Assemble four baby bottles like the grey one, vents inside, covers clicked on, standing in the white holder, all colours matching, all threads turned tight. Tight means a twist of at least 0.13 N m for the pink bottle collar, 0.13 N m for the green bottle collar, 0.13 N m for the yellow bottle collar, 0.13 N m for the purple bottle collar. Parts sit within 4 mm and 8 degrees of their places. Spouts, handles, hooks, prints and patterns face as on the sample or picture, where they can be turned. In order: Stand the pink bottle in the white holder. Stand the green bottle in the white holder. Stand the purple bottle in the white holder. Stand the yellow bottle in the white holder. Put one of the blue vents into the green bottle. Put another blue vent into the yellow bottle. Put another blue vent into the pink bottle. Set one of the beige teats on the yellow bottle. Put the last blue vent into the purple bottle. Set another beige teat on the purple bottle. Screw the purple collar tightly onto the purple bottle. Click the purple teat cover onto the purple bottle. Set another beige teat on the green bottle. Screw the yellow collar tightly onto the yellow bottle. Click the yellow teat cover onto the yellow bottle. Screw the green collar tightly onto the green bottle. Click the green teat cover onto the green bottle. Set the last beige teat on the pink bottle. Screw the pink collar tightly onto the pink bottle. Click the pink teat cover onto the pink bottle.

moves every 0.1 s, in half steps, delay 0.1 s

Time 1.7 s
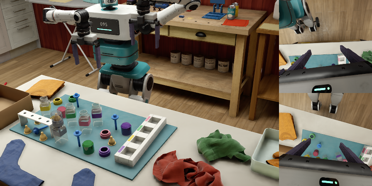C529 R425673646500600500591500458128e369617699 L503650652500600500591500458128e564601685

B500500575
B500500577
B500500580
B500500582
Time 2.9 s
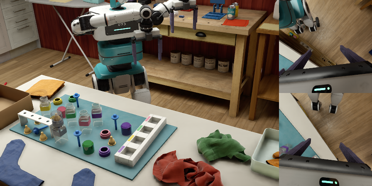C529 R506673654500600500595500532128e428617654 L558650710500600500595500531128e581601776

B500500580
B500500578
B500500576
B500500573
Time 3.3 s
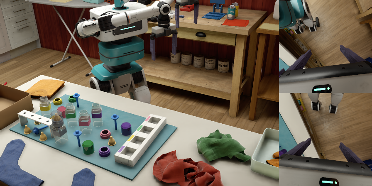C529 R531673671500600500583500556128e459617650 L566650739500600500583500556128e568601812

B500500569
B500500566
R500500498 B500500563
B500500559
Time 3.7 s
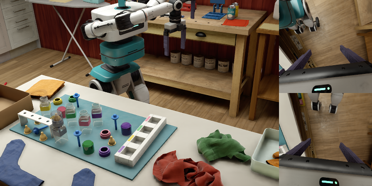C529 R546673687500600500570500572128e480617653 L566650762500600500570500572128e554601834

B500500554
B500500550
B500500545
B500500540
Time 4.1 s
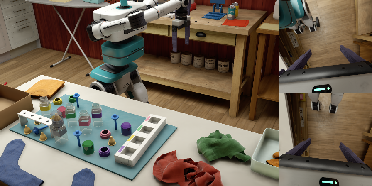C529 R554673700500600500559500581128e492617656 L564650777500600500559500581128e543601845

L500500498 B500500535
B500500530
R499500498 B500500524
B500500519
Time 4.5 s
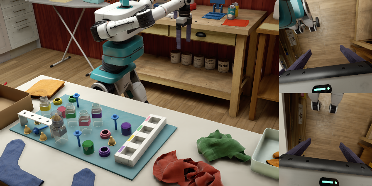C529 R559673711500600500550500586128e502617661 L561650788500600500550500586128e532601854

B500500513
L501500498 B500500507
B502500502
B510500500
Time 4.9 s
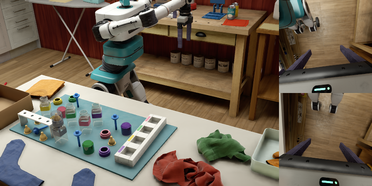C529 R560673714500600500547500588128e506617663 L559650791500600500547500588128e528601857

B524500500
B537500500
B548500500
B556500499
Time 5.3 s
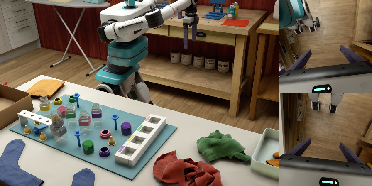C529 R570673708500600500547500588128e514617658 L570650786500600500547500588128e536601853

B560500499
B560500500
B557500500
B551500500
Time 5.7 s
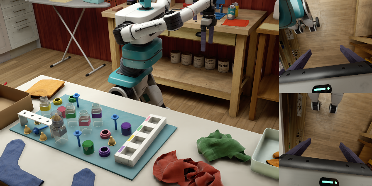C529 R594673696500600500548500588128e536617646 L593650773500600500548500588128e559601840

B542500500
B530500500
B516500500
B505500498
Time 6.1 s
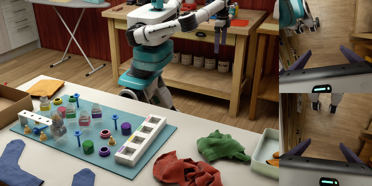C529 R609673687500600500548500588128e553617637 L608651765499600500548500588128e575601831

B501500493
B504500485
B508500476
B512500467
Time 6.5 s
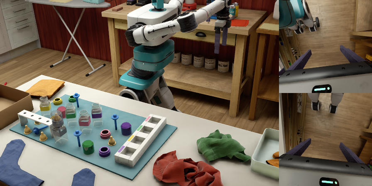C529 R608673684500600500550500586128e553617635 L610650761500600500550500586128e579601829

R499500496 L501500498 B514499459
B516499452
B519499446
L500500498 B521499440
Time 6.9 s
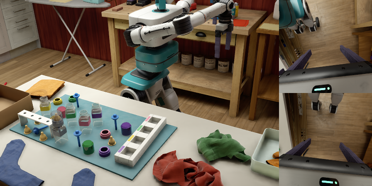C529 R607673667500600500561500579128e546617626 L619650743500600500561500579128e596601816

B523499435
B524499430
B525498425
B526498422
